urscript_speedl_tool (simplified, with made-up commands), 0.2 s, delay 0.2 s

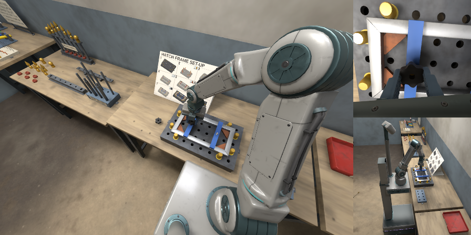R 85 613 388, 0 100 1, 96 0 -29, 37. Base. Head 26 56. Camera 725, 0 83 56, 100 0 0

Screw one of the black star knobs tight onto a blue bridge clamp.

speedl(in_tool([-0.001, -0.002, 0.001, 0.00, -0.01, 2.24]), a=5)
rq_move(254)
set_base([0.000, 0.000, 0.00])
set_head([0.00, 0.00])
